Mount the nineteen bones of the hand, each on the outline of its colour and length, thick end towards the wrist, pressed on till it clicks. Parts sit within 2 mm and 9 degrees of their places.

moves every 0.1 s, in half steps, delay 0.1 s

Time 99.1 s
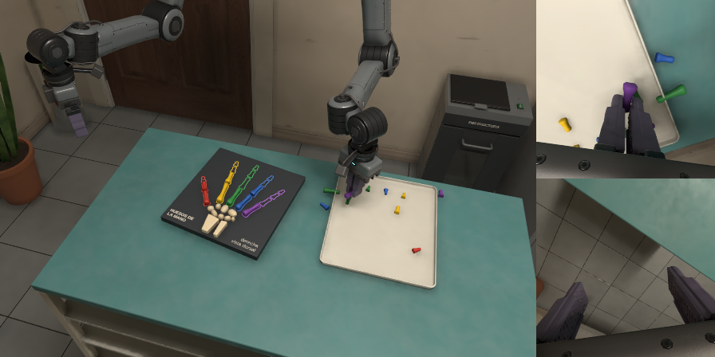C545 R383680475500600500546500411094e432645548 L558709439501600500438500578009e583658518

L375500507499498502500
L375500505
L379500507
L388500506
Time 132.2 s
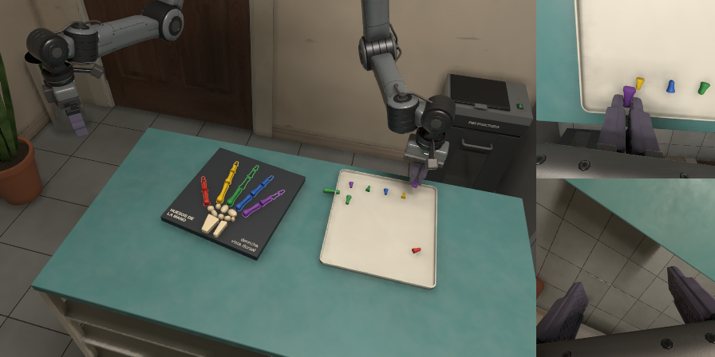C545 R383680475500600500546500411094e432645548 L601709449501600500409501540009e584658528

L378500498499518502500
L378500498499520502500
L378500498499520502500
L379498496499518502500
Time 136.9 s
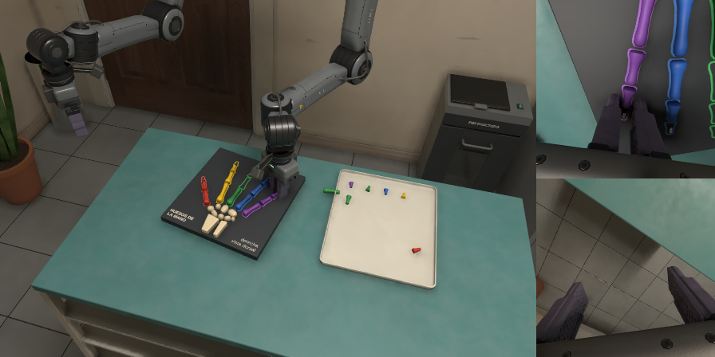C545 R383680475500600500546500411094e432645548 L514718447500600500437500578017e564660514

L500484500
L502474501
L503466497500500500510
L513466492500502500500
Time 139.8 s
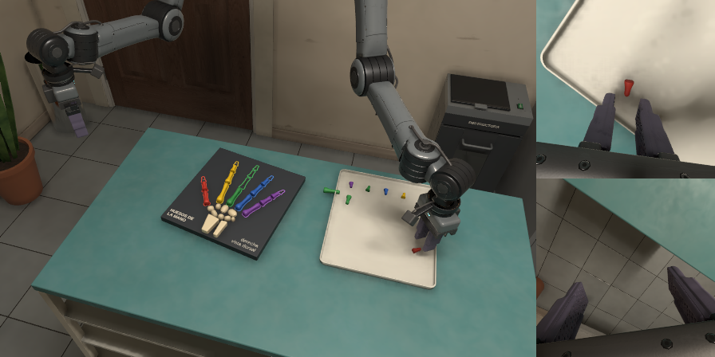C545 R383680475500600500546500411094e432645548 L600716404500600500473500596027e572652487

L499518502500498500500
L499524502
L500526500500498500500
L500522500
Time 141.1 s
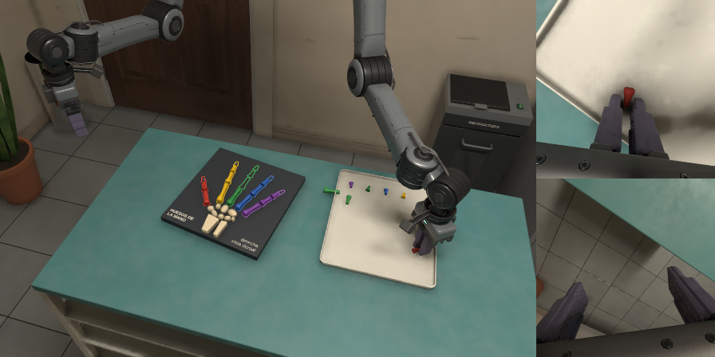C545 R383680475500600500546500411094e432645548 L600723404500600500471500596009e570651486

hold
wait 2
L500492500
L500482500
L500470500
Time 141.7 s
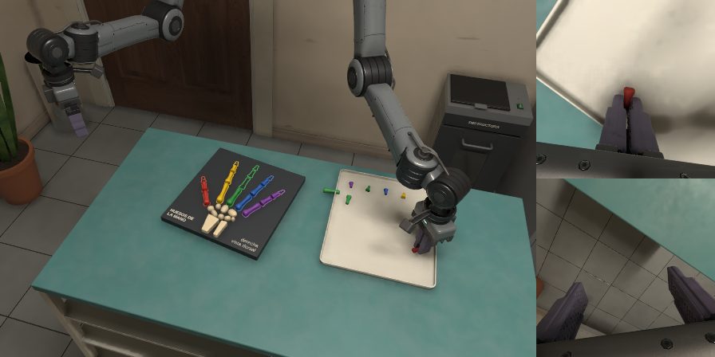C545 R383680475500600500546500411094e432645548 L600722404500600500471500596008e570652486

L497460501500502500500
L490456503500510500500
L480460510500522500500
L460468518500540500500
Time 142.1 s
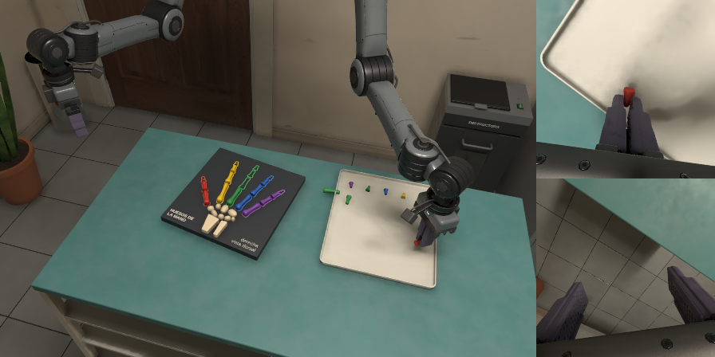C545 R383680475500600500546500411094e432645548 L599714405500600500475500597008e572653489

L442480526502556501500
L427492534501570503500
L417498537499580502500
L415502538500584500500
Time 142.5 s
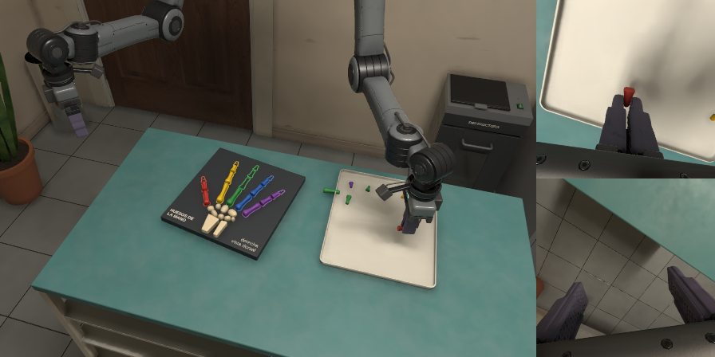C545 R383680475500600500546500411094e432645548 L587709410500600500516500599008e571656498

L415502536500586500500
L415500536500586500500
L415500538502584501500
L415500538502584501500
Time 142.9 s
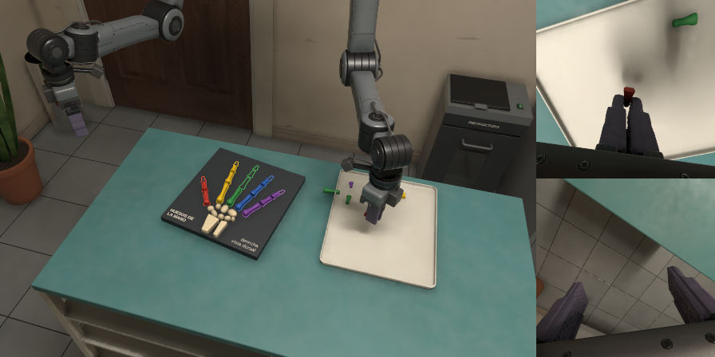C545 R383680475500600500546500411094e432645548 L568709418501600500573500568008e567659508

L415500536499584502500
L415500536499584502500
L415500538502584501500
L415500538502584501500
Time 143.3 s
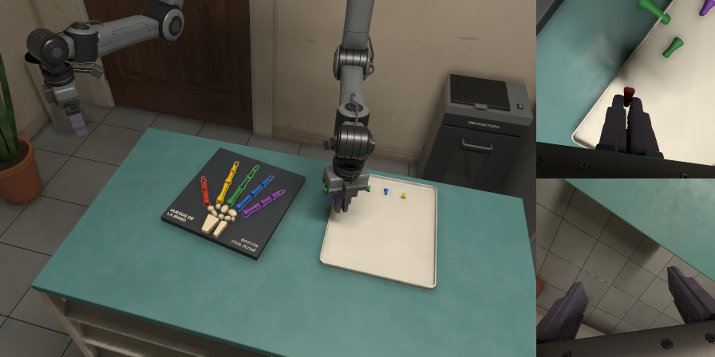C545 R383680475500600500546500411094e432645548 L549709426500600500600500509008e564660516

L415500536500586500500
L415502538500586500500
L415500538502584501500
L415500538501584503500
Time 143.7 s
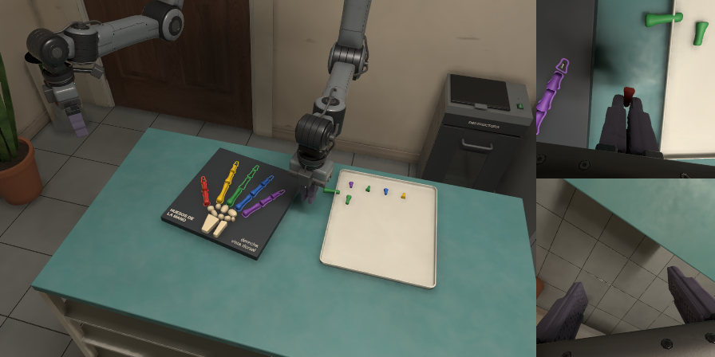C545 R383680475500600500546500411094e432645548 L529709435501600500583499445008e561660519

L415500536499584502500
L415500536500584500500
L415500536500584500500
L415500538502584501500
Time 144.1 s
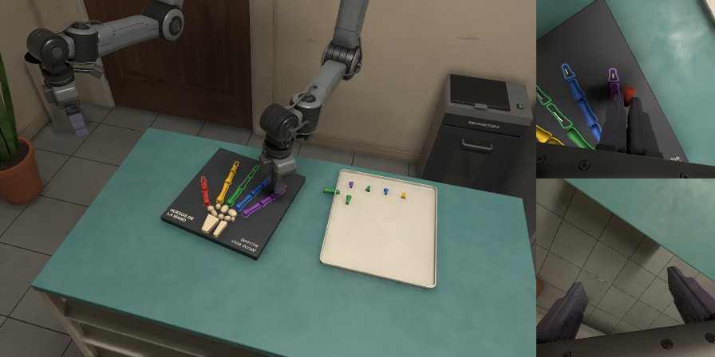C545 R383680475500600500546500411094e432645548 L510709443501600500532500405008e557659519

L415500538502584501500
L415500536500584500500
L415500538500586500500
L415500538502586501500
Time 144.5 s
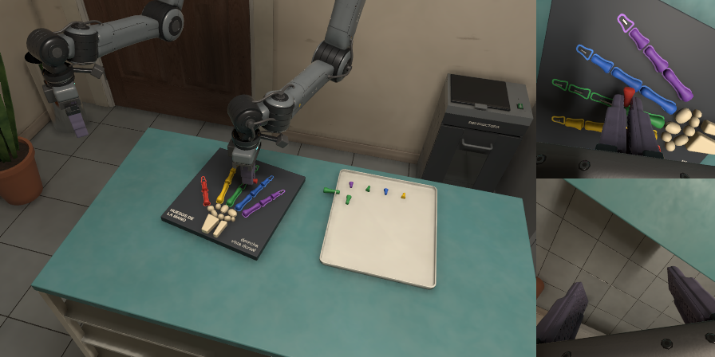C545 R383680475500600500546500411094e432645548 L491709451501600500467500406008e550658515

L415500536501584503500
L418498535499580502500
L423500533500576500500
L438508527500562500500
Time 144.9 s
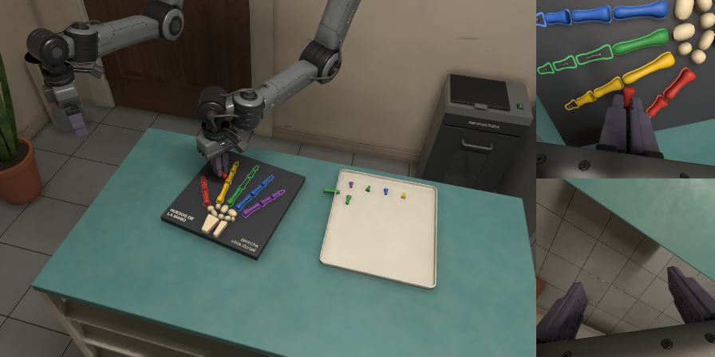C545 R383680475500600500546500411094e432645548 L472709460500600499416500445008e541655510

L452514522502546501500
L475518512502526501500e485488471
L487518506499512502500
L496514501
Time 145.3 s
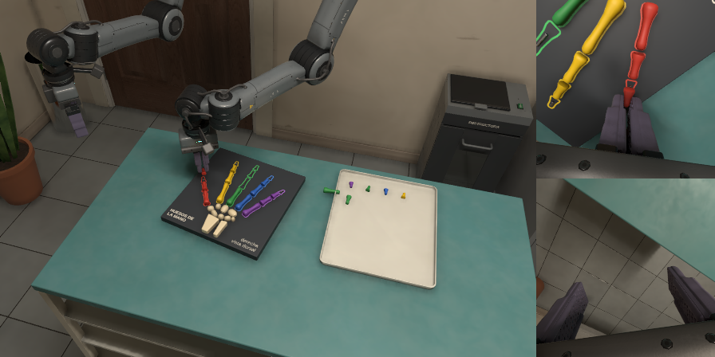C545 R383680475500600500546500411094e432645548 L461712464500600500402500479008e535652503

L500508500
hold
hold
L500506500
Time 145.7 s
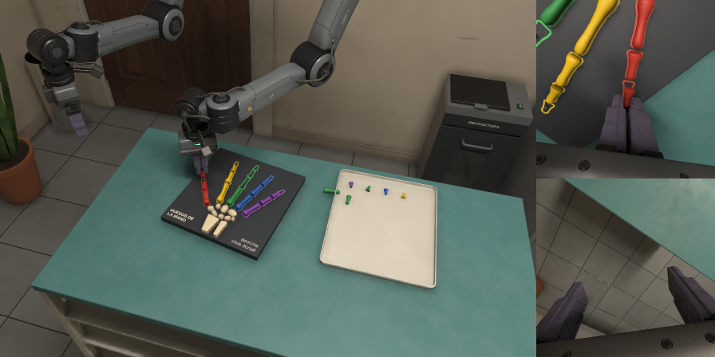C545 R383680475500600500546500411094e432645548 L461714464500600499402500481008e536652501

L502512501
L502514501
L500512500
L498510499
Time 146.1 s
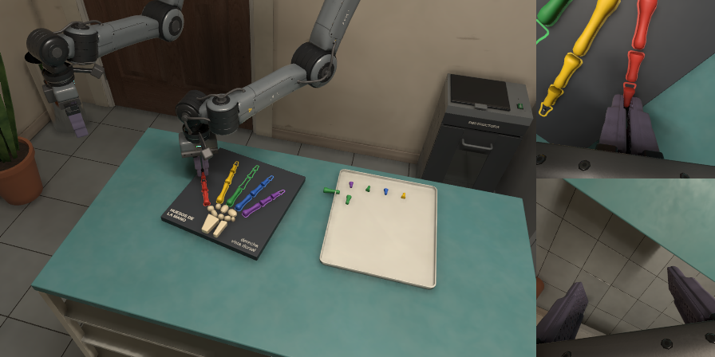C545 R383680475500600500546500411094e432645548 L461716465500600499402500481008e536652499

L501510498
L502508501
L501506503
L502506501
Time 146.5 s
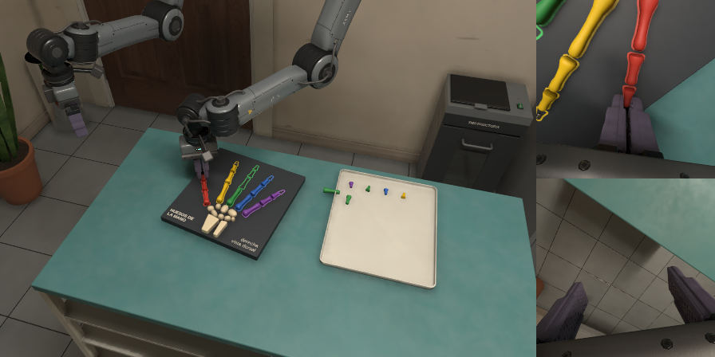C545 R383680475500600500546500411094e432645548 L461718464500600499402499481008e537651498

hold
L502502501
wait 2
L504508501
L505514504
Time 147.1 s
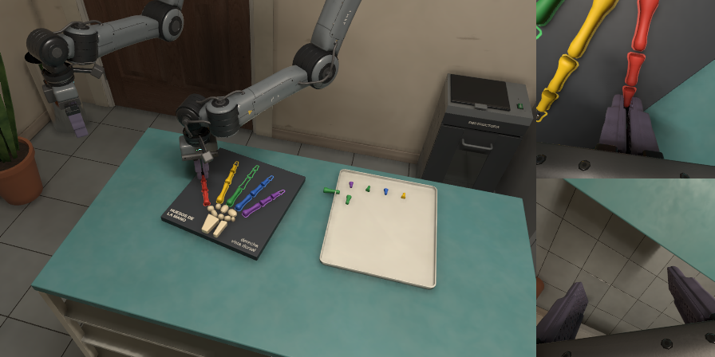C545 R383680475500600500546500411094e432645548 L461718464500600499402499481008e537651498

L507518505
L509520505
L511522506503500499500
hold
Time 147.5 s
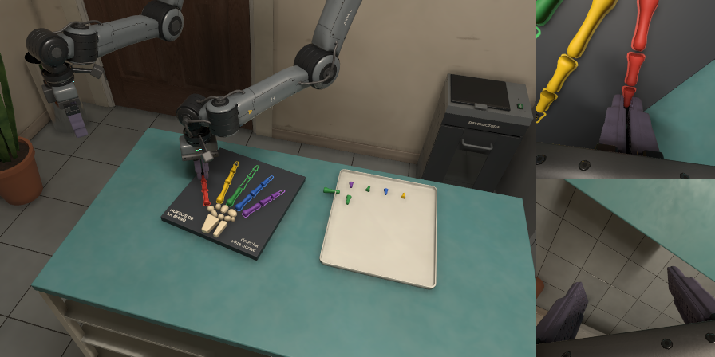C545 R382680475500600500546500411094e432645548 L461718464499600498402499481008e538651497

L508512503
L504504501503500497510
L502502501503500499508
hold
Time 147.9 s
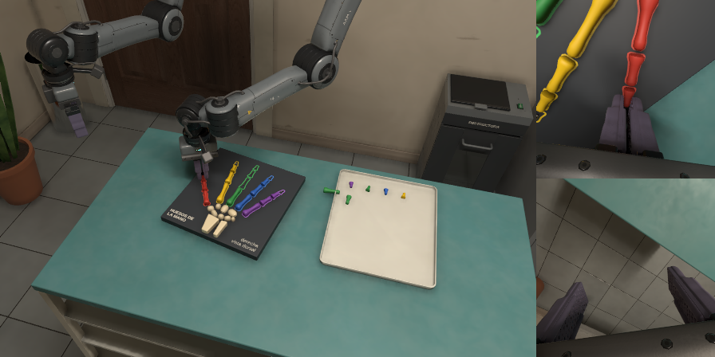C545 R383680475500600500546500411094e432645548 L461718464500600499402500481008e537651497

hold
hold
hold
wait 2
L500492500
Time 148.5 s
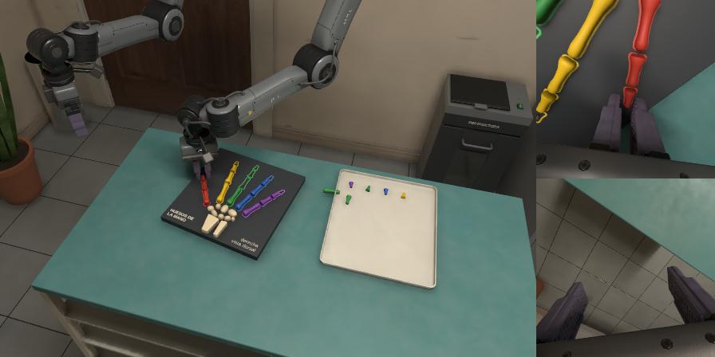C545 R383680475500600500546500411094e432645548 L461719464500600500402500481016e537651498

L500482500
L499472502
L502466501500498500511
L511466498500490500500
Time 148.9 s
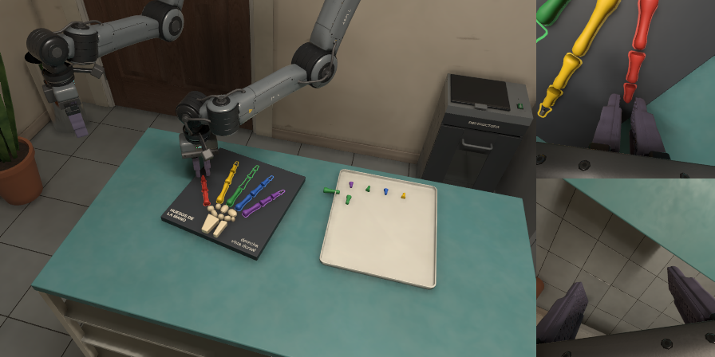C545 R383680475500600500546500411094e432645548 L461715465500600500402500481016e536652500

L527472497501478498500
L551484494501460498500e527520550
L575494492500442500500e549526555
L594500490500428500500
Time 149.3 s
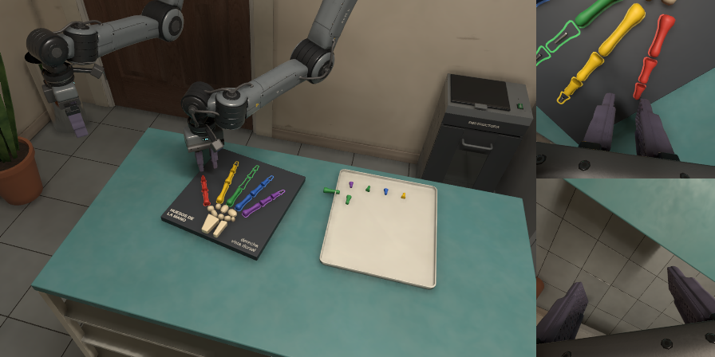C545 R382680475500600500546500411094e432645548 L467709464500600500407500464027e538654509

L603502489498418499500
L608500489499416497500
L608500489501416498500
L608502489500414500500
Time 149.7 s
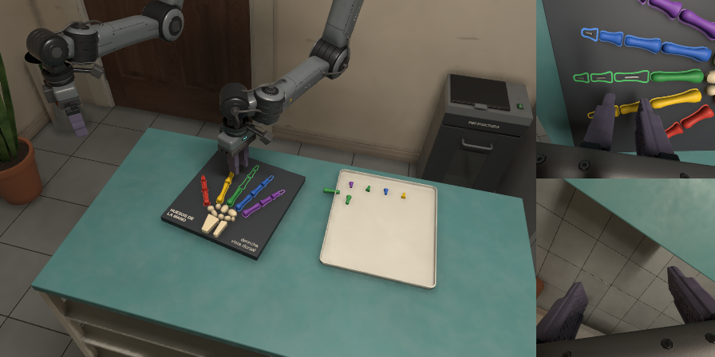C545 R383680475501600500546500411094e432645548 L490709462500600500444500417027e551659522

L608502489500414500500
L608500489500414500500
L607500491500414500500
L607500491501416498500
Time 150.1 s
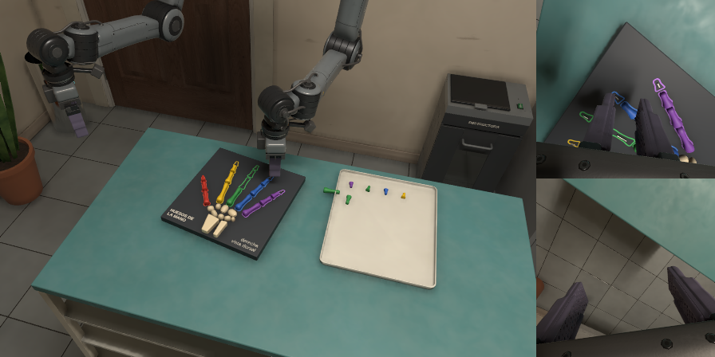C545 R383680475501600500546500411094e432645548 L514709459500600500508500400027e561659533

L608500489501416498500
L608500489500414500500
L607502491498414499500
L603504491499418497500
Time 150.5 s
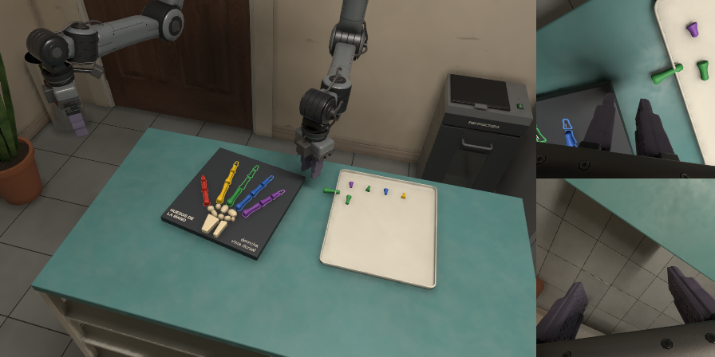C545 R383680475500600500546499411094e432645548 L538709457499600501568501427027e564658543

L596506491501424498500
L579514491500438500500
L557522494500454500500
L535526497501472498500
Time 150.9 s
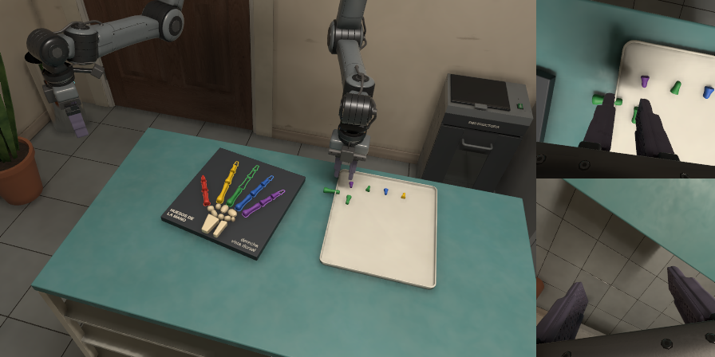C545 R383680475500600500546499411094e432645548 L559710456500600500597501476027e563657546

L516524497501488498500
L506516500
L500508500498500499500
L498504499
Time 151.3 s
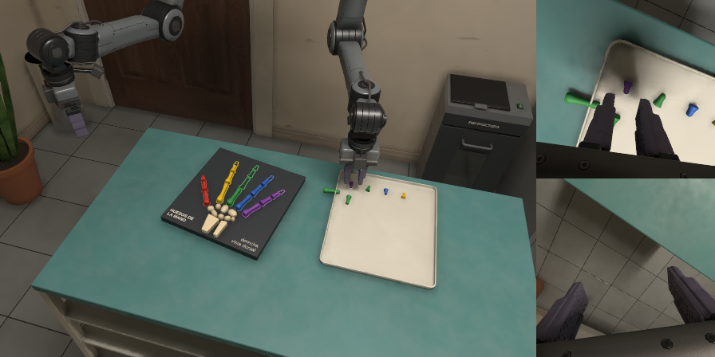C545 R383680475500600500546500411094e432645548 L564715455500600501599500490027e564657545

hold
hold
L500508500500504500500
L500518500500506500500
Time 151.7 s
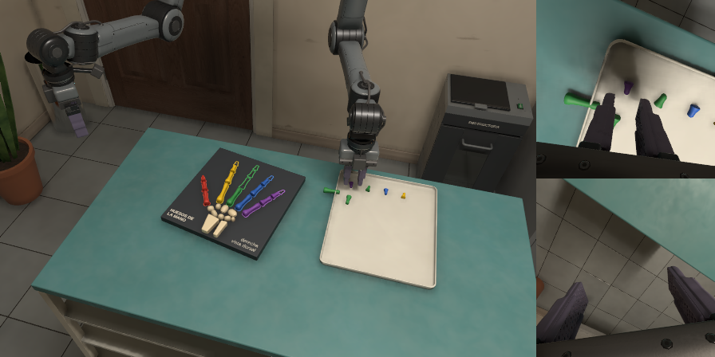C545 R383680475500600500546500411094e432645548 L564716455500600500599500490027e564657546

L500524500500506500500
L500526500500504500500
L500522500500502500500
L500514500
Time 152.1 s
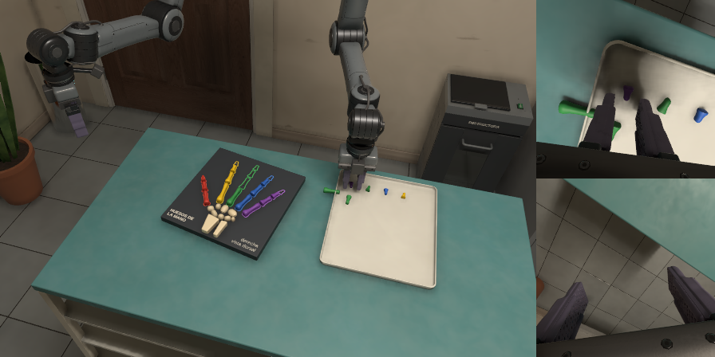C545 R383680475500600500546500411094e432645548 L564721455500600500599500486027e565657545

hold
hold
L500500500500500500473
hold
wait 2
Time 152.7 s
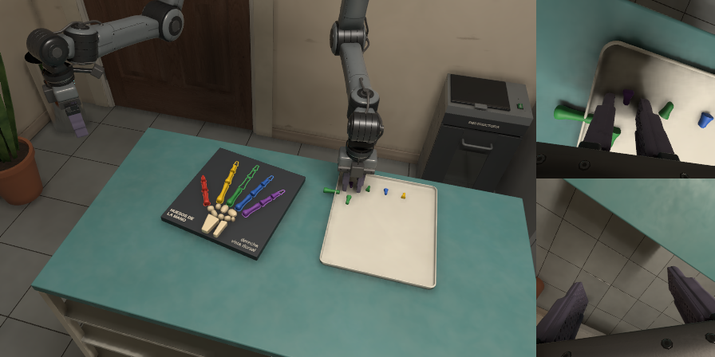C545 R383680475500600500546500411094e432645548 L564723455500600500599500485027e565657545

hold
hold
hold
hold
L500492500
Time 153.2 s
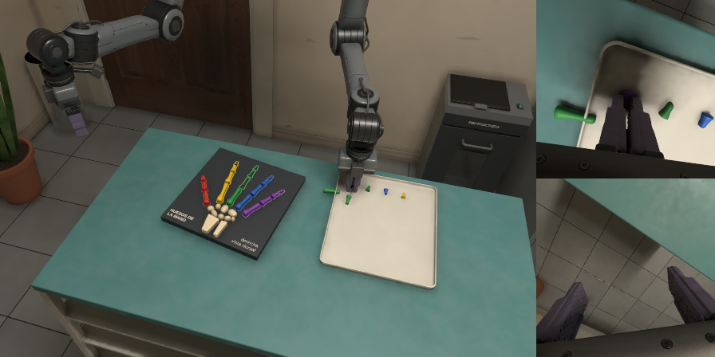C545 R383680475500600500546500411094e432645548 L564723455500600500599500485008e565657545

L500482500
L498470499
L498460499500498500500
L494456500500490500500
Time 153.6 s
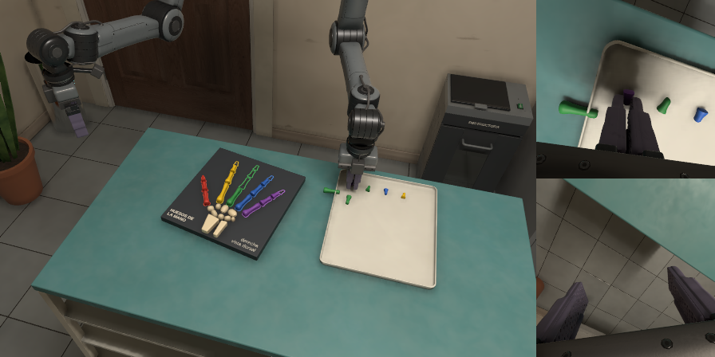C545 R383680475500600500546500411094e432645548 L564719455500600500599500485008e565657545

L487460500500480500500
L475470498502462501500
L463480496502446501500
L453490496500432500500
